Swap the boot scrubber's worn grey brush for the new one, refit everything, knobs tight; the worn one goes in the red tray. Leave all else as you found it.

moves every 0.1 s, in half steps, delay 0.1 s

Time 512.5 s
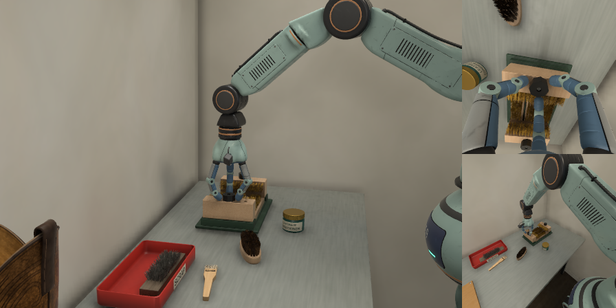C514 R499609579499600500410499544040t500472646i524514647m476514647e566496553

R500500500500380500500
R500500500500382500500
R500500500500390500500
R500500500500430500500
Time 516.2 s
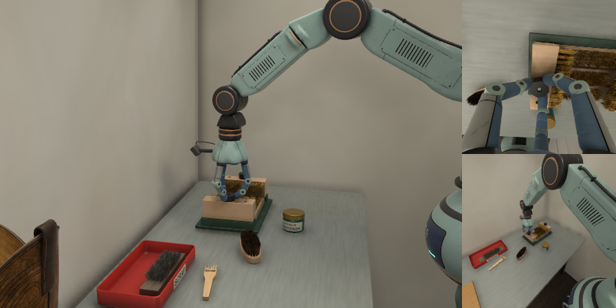C514 R500609579500600500563500578025t500480645i521504645m487515645e565496553

R500496502500518500500i461495476m521471479
R500496502500518500500
R500496502500518500500t501524486i461497476m521469478
R500496502500520500500
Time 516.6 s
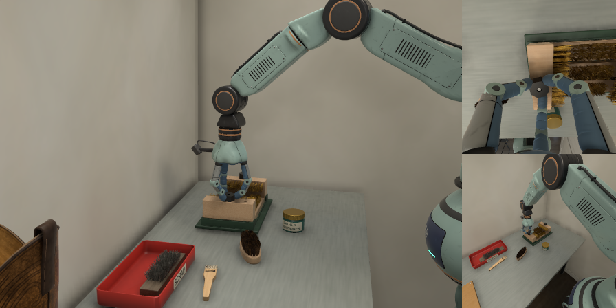C514 R499609579500600499572501569025t500480645i521504645m487515645e565496553

R500496502500520500500t501524487i460498477m520468478
R500496502500518500500
R500496502500520500500t501524486i460500476m520466477
R500496500500520500500t501524486m519466477
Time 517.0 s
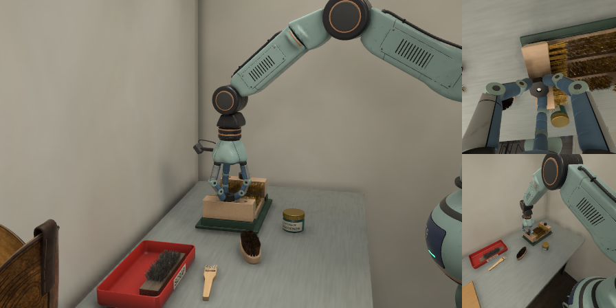C514 R499609579500600499580501560025t500480645i520504645m486515645e565497553

R500496500500520500500t501524487i460502477m519465477
R502496500500520500500t501524487m519464477
R500500500500500500500t502524487i459503477m518463477
Rt502524486i459504476m518463476
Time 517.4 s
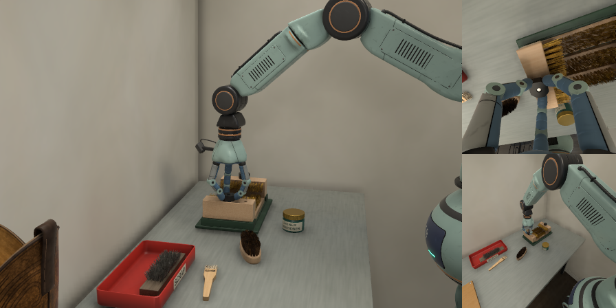C514 R499609579500600499587501549025t500480645i520504645m486515645e565497553

Rt502524487m518462476
Rt502524487m519463476
Rt502524487i460504477
Rt502522488i462500478m521466477
Rt501510496i481497492m513485492
R501500498502504500500t500499500i501500500m500500501
Rt500497500i502502500m497501500
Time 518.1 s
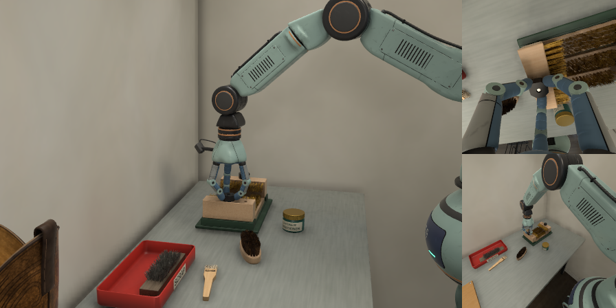C514 R499609579500600499585500553026t500479645i520504645m486516646e565497553

R500500500t500496500i502504500m495501500
R500500500500504500500t500487500i510510500m485504500
Rt500475501i524519500m475509500
Rt500479501i520517500m479508500
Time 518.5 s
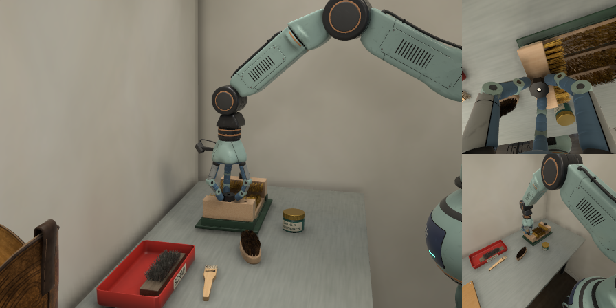C514 R499609579500600500586500551036t500473646i524508646m480517646e565497553

R500500500500502500500i511511500m486505500
R500488502500500500500i502504500
R500472502500496500500m498500500
R500454500
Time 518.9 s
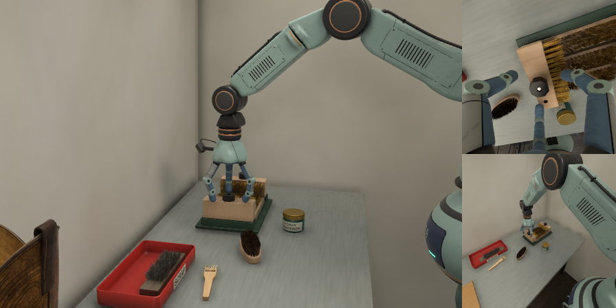C514 R499608579500600500586500551079t500453647i542524646m459525646e566496553

R503440497
R513432493
R526434488
R543442482
